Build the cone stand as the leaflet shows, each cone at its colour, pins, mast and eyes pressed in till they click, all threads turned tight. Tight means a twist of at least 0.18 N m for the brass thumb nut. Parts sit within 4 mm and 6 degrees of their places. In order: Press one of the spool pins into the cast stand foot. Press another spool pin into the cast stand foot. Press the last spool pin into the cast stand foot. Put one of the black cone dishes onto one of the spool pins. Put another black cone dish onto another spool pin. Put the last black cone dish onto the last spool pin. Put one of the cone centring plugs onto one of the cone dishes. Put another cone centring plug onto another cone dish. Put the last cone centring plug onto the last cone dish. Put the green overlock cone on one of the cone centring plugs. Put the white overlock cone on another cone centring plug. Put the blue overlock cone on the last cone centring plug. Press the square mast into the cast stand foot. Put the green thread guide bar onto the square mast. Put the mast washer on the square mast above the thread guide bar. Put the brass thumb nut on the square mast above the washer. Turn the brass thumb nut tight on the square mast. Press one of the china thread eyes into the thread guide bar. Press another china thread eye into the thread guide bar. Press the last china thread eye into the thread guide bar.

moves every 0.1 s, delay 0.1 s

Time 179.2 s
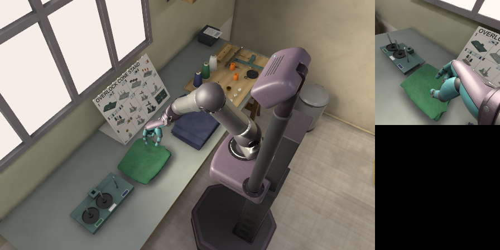C553 R466805458487591461404499529019t515523625i516571626m506543574r490540566l479539560e520691423

R550504550500517500500e495500522
R550504551500517500500e492502524
R549504551500518499500e489505527
R549505551500518499500e487507530
R549505550500518499500e486509533
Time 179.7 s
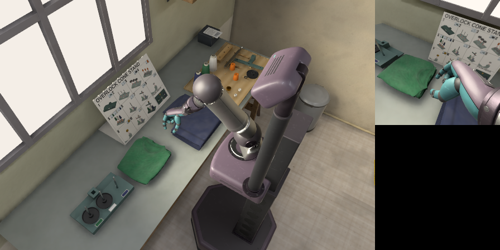C553 R486807480477591466415499553019t515523625i516571626m506543574r490540566l479539560e517692434

R550505550500518500500e486511537
R549504550500518500500e488512541
R549504550500519500500e489513544
R549504550500519500500e491514546
R550504550500519500500e494516547
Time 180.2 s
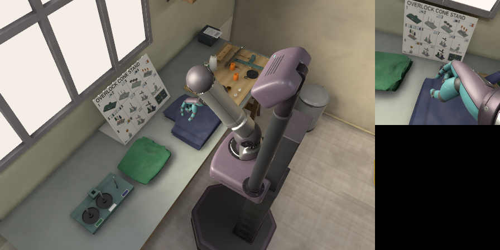C553 R505809500470591472431499572019t515523625i516571626m506543574r490540566l479539560e512697452

R550504550500518500500e498517547
R549504550500518500500e501517547
R549504550501518500500e504517546
R549504550501519499500e507517544
R549505549500519499500e509518543
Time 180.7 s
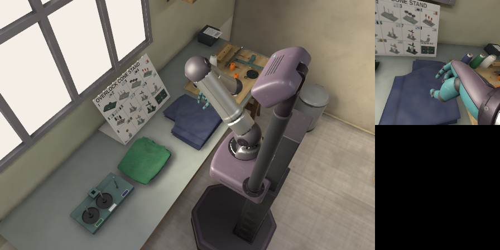C553 R525811522463591481453499588019t515523625i516571626m506543574r490540566l479539560e512704472

R549504549500518500500e512518541
R548504549500518500500e514519540
R548504549501518500500e516519537
R548504549501517500500e516519536
R548504549501517500500
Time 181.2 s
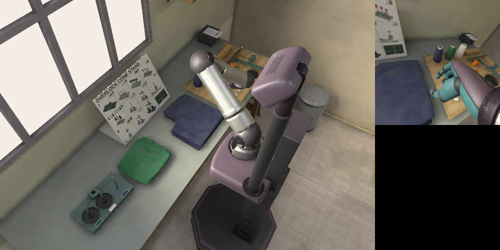C553 R546813544460591492478499598019t515523625i516571626m506543574r490540566l479539560e518712489

R548504549500517499500
R548504549500517499500
R548504549500516499500e521521529
R548504549501515500500e522523529
R548504549501515500500e523524528
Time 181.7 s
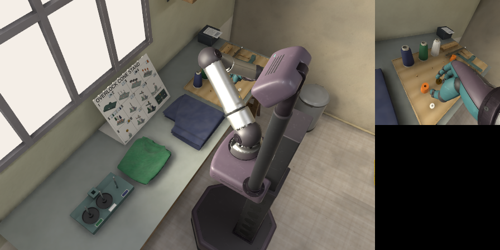C553 R566815566459591501502500600019t515523625i516571626m506543574r490540566l479539560e528721503

R547503549501515500500e525523526
R547503549501514500500e527524525
R547504549501513499500
R547506549500512499500
R546508549500512499500
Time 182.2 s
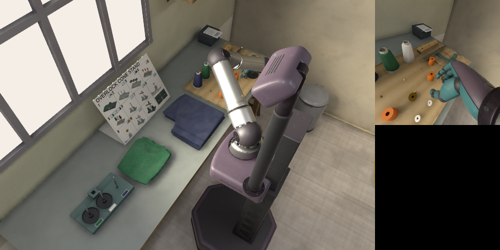C553 R587817588460591510523500597019t515523625i516571626m506543574r490540566l479539560e540732514

R545512547501511500500
R542518543501510500500
R533524534501508500500
R524528524501507499500e522533512
R513525513501505499500e512526508
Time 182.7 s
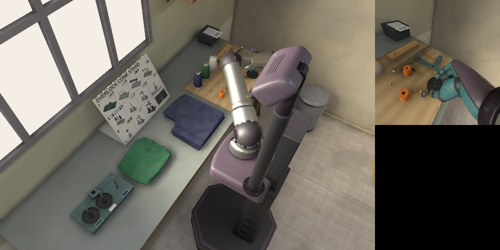C553 R604824607462591515536500593019t515523625i516571626m506543574r490540566l479539560e555745522

R506520506
R502511502501502499500
hold
R500501499
R500500498500500500500
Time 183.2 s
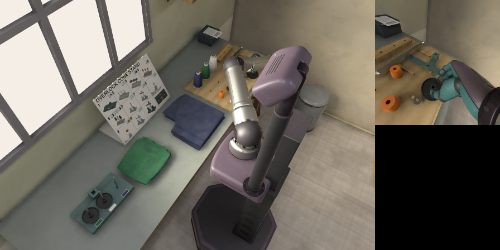C553 R607831610463591517540499592019t515523625i516571626m506543574r490540566l479539560e556750523

hold
hold
R500499499
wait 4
R499499498
hold
hold
hold
